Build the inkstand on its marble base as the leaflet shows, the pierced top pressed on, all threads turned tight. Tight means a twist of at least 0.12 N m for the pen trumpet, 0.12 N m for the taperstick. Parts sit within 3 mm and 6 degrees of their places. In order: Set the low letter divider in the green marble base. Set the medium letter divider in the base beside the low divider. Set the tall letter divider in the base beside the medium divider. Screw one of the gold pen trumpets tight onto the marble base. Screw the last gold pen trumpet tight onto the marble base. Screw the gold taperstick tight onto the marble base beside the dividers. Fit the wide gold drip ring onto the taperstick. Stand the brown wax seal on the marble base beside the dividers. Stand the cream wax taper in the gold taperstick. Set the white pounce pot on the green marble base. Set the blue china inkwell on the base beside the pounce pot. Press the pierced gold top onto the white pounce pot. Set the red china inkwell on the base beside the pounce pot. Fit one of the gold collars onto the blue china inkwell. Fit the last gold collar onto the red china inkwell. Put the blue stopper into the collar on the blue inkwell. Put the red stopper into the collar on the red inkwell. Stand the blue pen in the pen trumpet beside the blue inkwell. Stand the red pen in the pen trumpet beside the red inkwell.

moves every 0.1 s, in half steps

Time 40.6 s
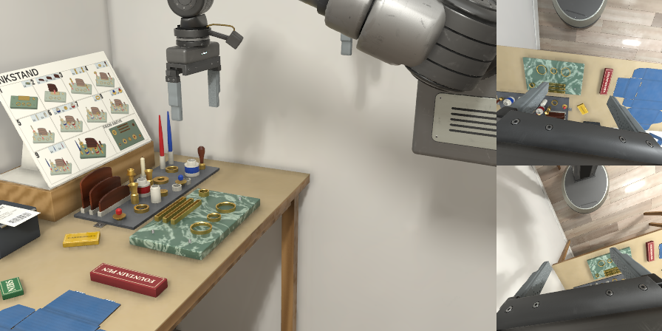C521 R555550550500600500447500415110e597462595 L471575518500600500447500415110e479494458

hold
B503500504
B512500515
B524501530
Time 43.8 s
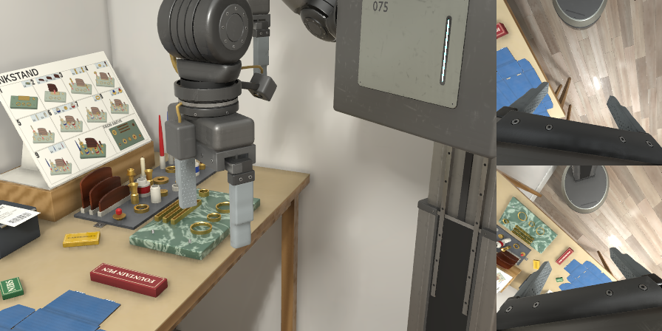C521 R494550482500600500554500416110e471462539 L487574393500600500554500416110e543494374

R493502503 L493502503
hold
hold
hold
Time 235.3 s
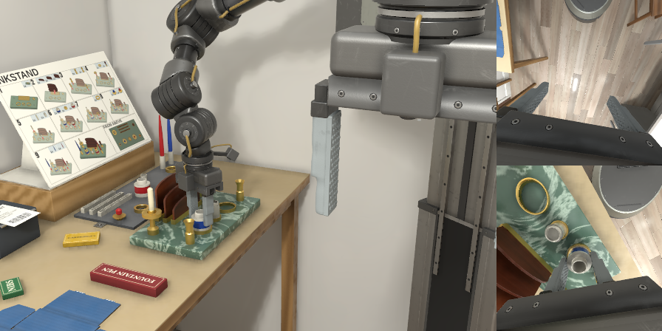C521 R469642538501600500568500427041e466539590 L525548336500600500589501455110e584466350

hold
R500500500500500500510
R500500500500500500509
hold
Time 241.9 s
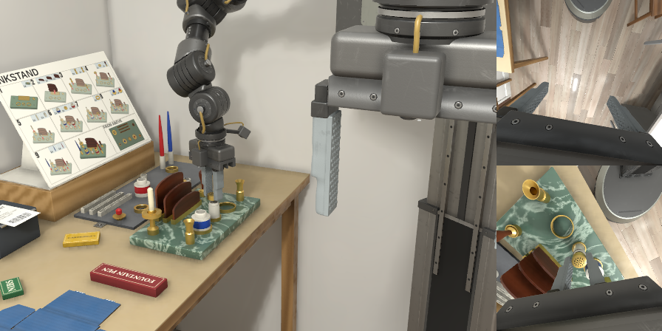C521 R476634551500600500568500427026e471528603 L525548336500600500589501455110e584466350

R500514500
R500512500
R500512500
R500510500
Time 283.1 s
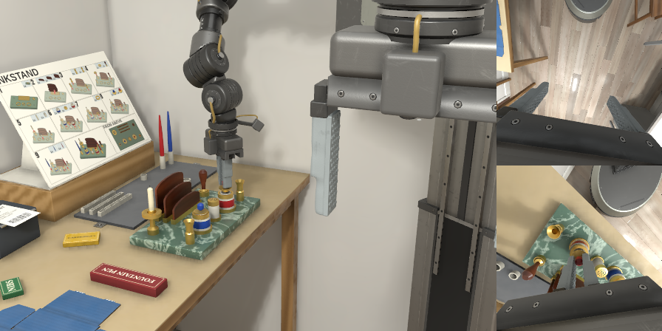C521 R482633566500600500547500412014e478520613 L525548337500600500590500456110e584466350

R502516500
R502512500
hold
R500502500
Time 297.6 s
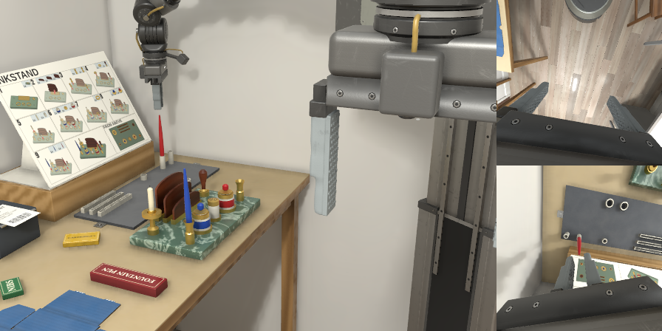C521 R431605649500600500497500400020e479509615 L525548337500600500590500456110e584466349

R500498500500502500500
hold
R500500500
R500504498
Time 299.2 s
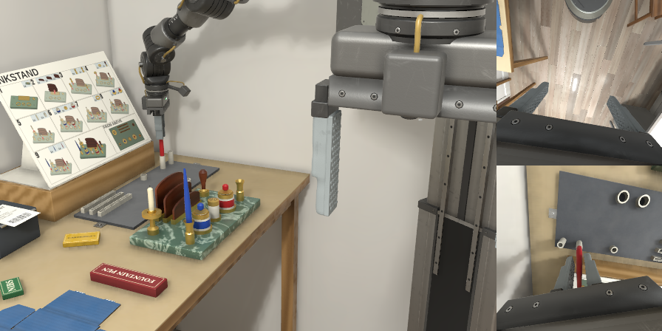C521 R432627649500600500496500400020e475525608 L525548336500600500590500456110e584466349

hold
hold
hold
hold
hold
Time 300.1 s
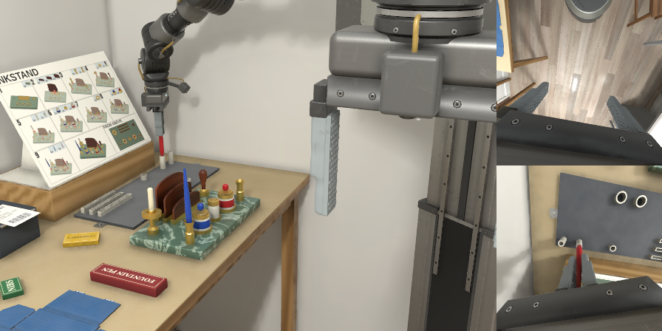C521 R431624649500600500496500400011e475522609 L525548337500600500590500456110e584466349

R498422486500498500500
R500420455500494500500
R503432423500490500500
R511452400498486498500
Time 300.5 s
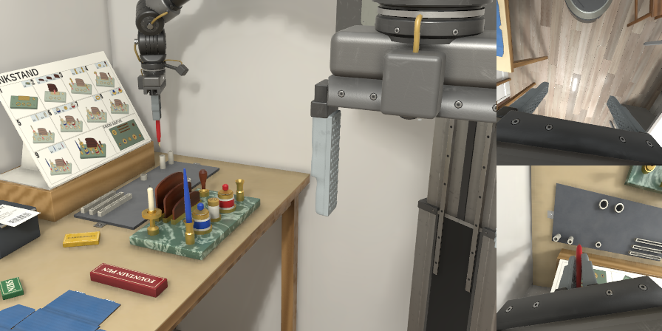C521 R431609639499600501501501400011e480508616 L525548337500600500590500456110e584466350

R523468392498482498500
R539482391500480500500
R553490395500480500500
R564492400498482500500
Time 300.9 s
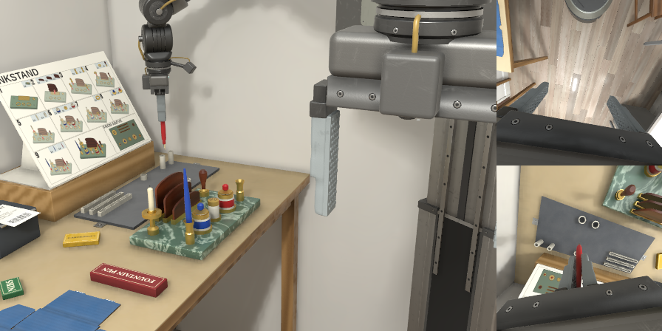C521 R439606619500600501514501401011e490503623 L525548337500600500590500456110e584466350

R569492404498482500500
R573492405498482500500
R575494406498480498500e524498514
R575494407498480498500e519502509
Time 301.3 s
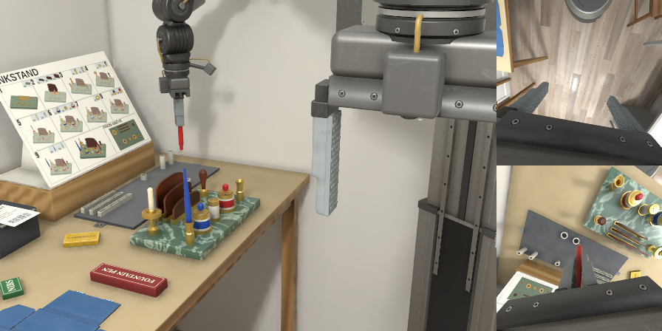C521 R452604603500600501525501403011e497501627 L525548337500600500590500456110e584466350

R577494410498482500500
R582494415498482500500
R587494422500482498500
R595494433500482498500
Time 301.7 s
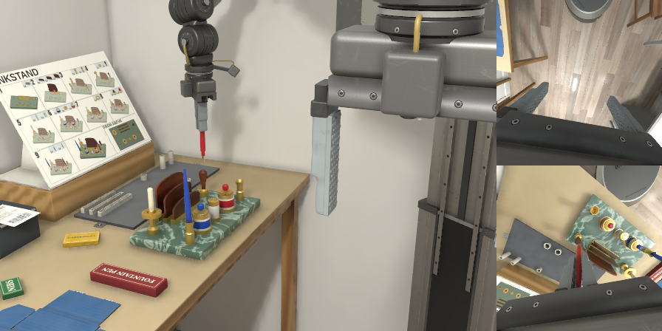C521 R470603585499600501538501408011e498501628 L525548337500600500590500456110e584466350

R602498449500482498500
R603514467498486500500e513502506 Le500498500
R592530484498490500500
R560538494498494500500
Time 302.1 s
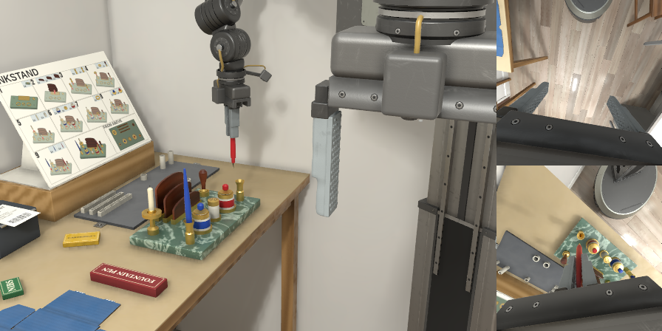C521 R489606579500600500546501411011e500501628 L525548336500600500590500456110e584466350

R531538499
R508524499
hold
hold
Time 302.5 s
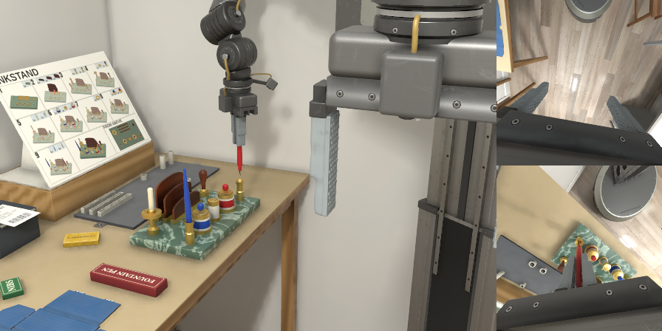C521 R491611579500600500547500412011e498502628 L525548336500600500590500456110e584466350

hold
hold
R498510500
R496518499
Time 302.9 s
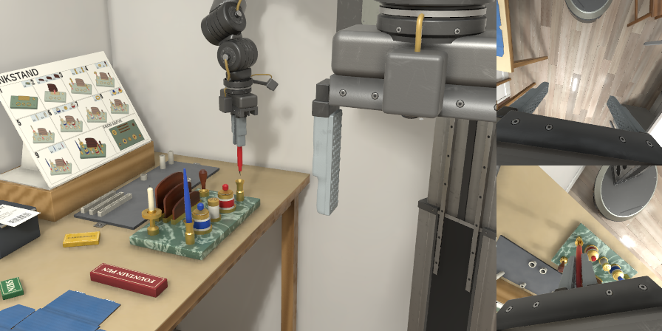C521 R491611579500600500547500412011e498502627 L525548337500600500590500456110e584466350

R496524499
R498524500
R500524500
R502524500
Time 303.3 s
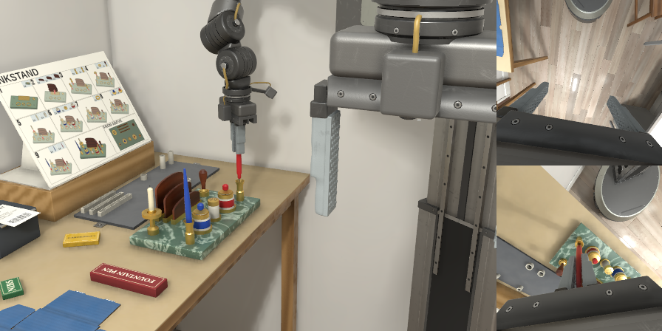C521 R490616579500600500547500412011e494503626 L525548336500600500590500456110e584466350

R500524500
R500524500
R498522500
R500518500
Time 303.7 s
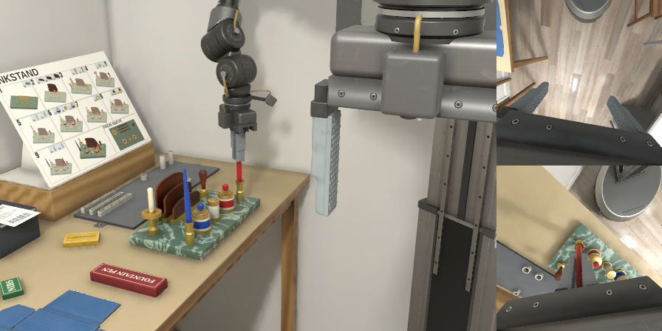C521 R490621579500600500547500412011e490505623 L525548337500600500590500456110e584466350

R502510500
R502504500
hold
R500500500
hold
R500500500500500500510
R500500500500500500509
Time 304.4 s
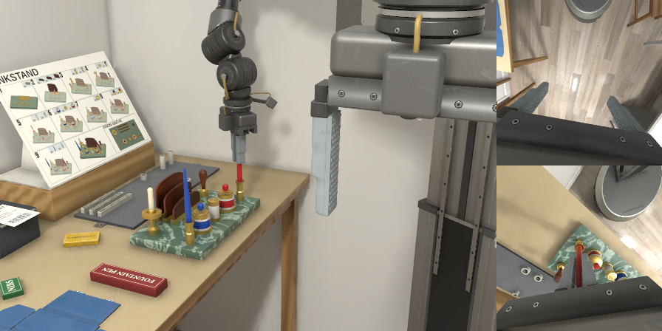C521 R490622579500600500547500412011e489506623 L525548337500600500590500456110e584466350

hold
hold
hold
hold
R500490500e498494500
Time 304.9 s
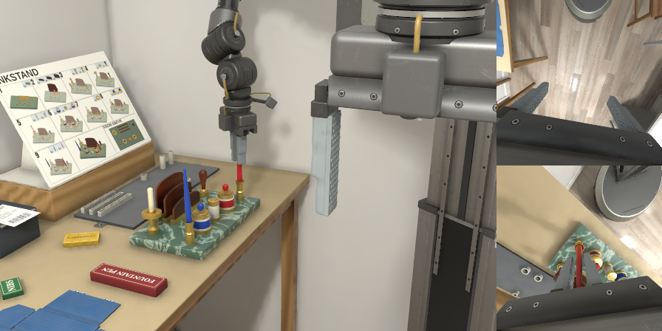C521 R490622579500600500547500412020e489506623 L525548337500600500590500456110e584466350

R500476500
R500450500
R500420498
R490404498
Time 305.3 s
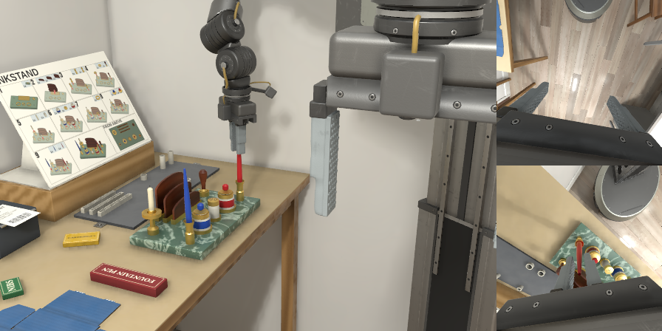C521 R490615579500600500547500412020e494501626 L525548336500600500590500456110e584466350

R472404497
R442426494502500498540
R414458491
R408484490
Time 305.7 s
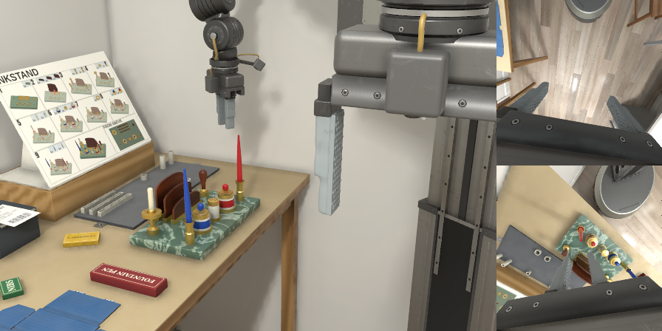C521 R481598578500600501547500412038e497497627 L526548336500600500590500456110e584466350

R426496491500500500500
R456498494
hold
hold
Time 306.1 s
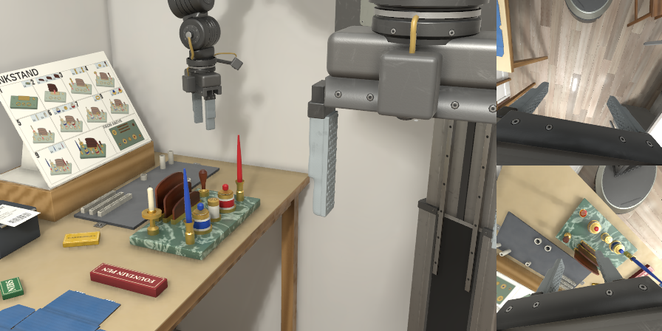C521 R470598577500600500547500412060e493499625 L525548337500600500590500456110e584466350

hold
hold
hold
hold
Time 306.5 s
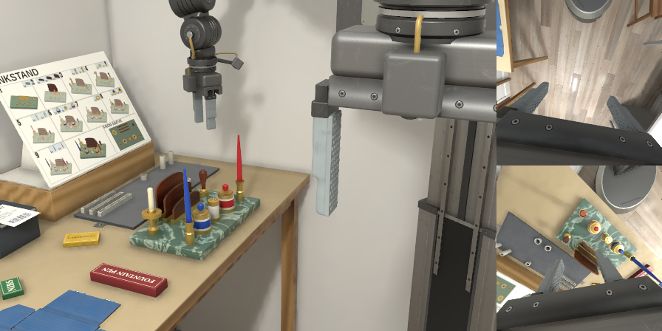C521 R470598577500600501547500412060e493499625 L525548336500600500590500456110e584466350

hold
hold
hold
hold
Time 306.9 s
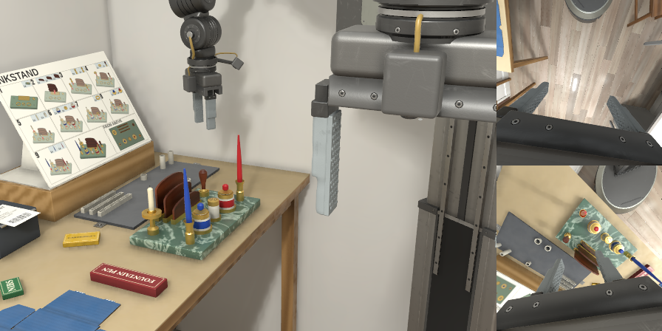C521 R471598577500600501547500412060e493499625 L525548337500600500590500456110e584466350

hold
hold
hold
hold
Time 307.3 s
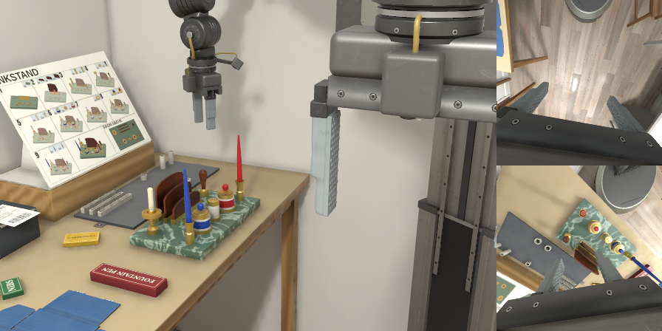C521 R470598577500600501547500412060e493499625 L525548337500600500590500456110e584466350

hold
hold
hold
hold
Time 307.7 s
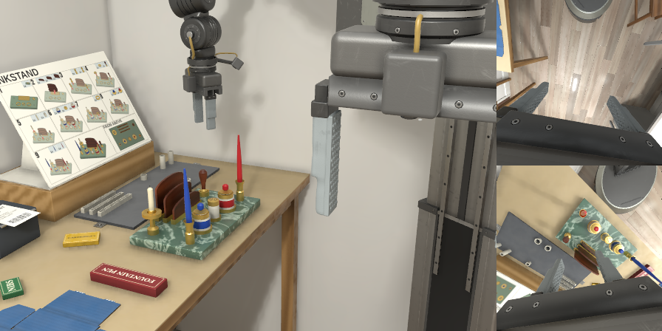C521 R470598577500600501547500412060e493499625 L525548336500600500590500456110e584466350

done
